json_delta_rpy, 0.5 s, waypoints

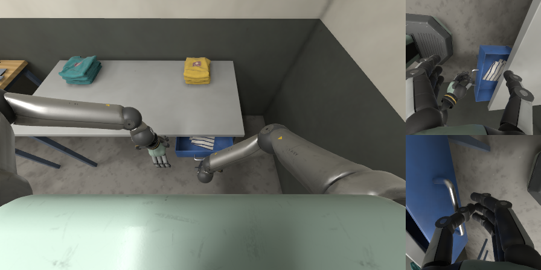R 416 -13 694, 50 -1 -87, -87 1 -50, 0, tips 0 -5 143, 23 4 145, 0 9 147, -23 3 146. L 410 189 900, 14 -11 -98, 99 0 14, 120, tips 0 70 145, 23 -68 146, 0 -68 147, -23 -68 147. Base. Head 0 60. Camera 121 2 1584, 50 0 -87, 0 -100 0

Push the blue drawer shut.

{"right": {"position": {"x": 36.8, "y": -2.4, "z": -0.4}, "rotation": {"roll": 0.5, "pitch": 0.5, "yaw": -0.2}, "thumb": {"thumb_x": 0.0, "thumb_y": -0.6, "thumb_z": 0.2}, "index": {"index_x": 0.0, "index_y": 0.3, "index_z": 0.2}, "middle": {"middle_x": 0.0, "middle_y": -4.6, "middle_z": -1.1}, "ring": {"ring_x": 0.0, "ring_y": 0.4, "ring_z": -0.1}}, "left": {"position": {"x": 0.1, "y": 0.2, "z": -0.2}, "rotation": {"roll": 0.6, "pitch": 0.1, "yaw": 0.0}, "thumb": {"thumb_x": 0.0, "thumb_y": -1.8, "thumb_z": 0.1}, "index": {"index_x": 0.0, "index_y": 0.9, "index_z": 0.0}, "middle": {"middle_x": 0.0, "middle_y": 0.3, "middle_z": 0.1}, "ring": {"ring_x": 0.0, "ring_y": 0.9, "ring_z": 0.0}}, "base": {"forward": 0.3, "left": 0.2, "turn_left": 0.0}, "head": {"pan": 0.1, "tilt": -0.1}}
